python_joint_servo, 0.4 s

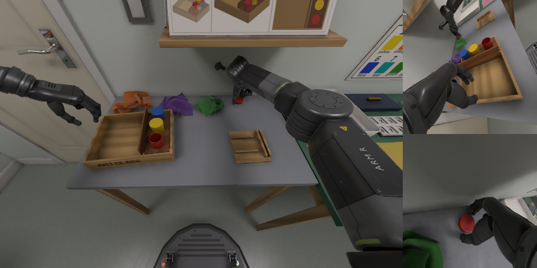R joints 97 9 -96 37 -123 73 -102, 749 -190 18, 0 0 -100, 74 -68 0, 61, tips 15 9 124, 24 85 125, 6 85 125, -10 40 66, -21 39 59. L joints 96 76 -73 92 117 -79 -49, 478 374 141, 0 0 -100, -42 91 0, 35, tips 15 -22 124, 24 -71 125, 6 -72 125, -10 -40 66, -22 -39 59. Torso joints 177. Base. Head 0 42. Camera 162 2 470, 62 0 -79, 0 -100 0
right.servo_j([1.688, 0.162, -1.672, 0.652, -2.147, 1.280, -1.777])
right.gripper.move(0.061)
right.move_thumb(0.015, 0.009, 0.124)
right.move_index(0.024, 0.085, 0.125)
right.move_middle(0.006, 0.085, 0.125)
right.move_ring(-0.010, 0.040, 0.066)
right.move_little(-0.021, 0.039, 0.059)
left.servo_j([1.677, 1.326, -1.267, 1.611, 2.045, -1.372, -0.847])
left.gripper.move(0.035)
left.move_thumb(0.015, -0.022, 0.124)
left.move_index(0.024, -0.071, 0.125)
left.move_middle(0.006, -0.072, 0.125)
left.move_ring(-0.010, -0.040, 0.066)
left.move_little(-0.022, -0.039, 0.059)
torso.move(0.177)
base.move(0.000, 0.000, 0.000)
head.move(-0.001, 0.732)

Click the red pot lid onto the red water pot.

right.servo_j([1.683, 0.160, -1.673, 0.646, -2.149, 1.275, -1.776])
right.gripper.move(0.053)
right.move_thumb(0.015, 0.015, 0.124)
right.move_index(0.024, 0.080, 0.125)
right.move_middle(0.006, 0.080, 0.125)
right.move_little(-0.021, 0.039, 0.060)
left.move_thumb(0.015, -0.021, 0.124)
left.move_little(-0.021, -0.040, 0.059)
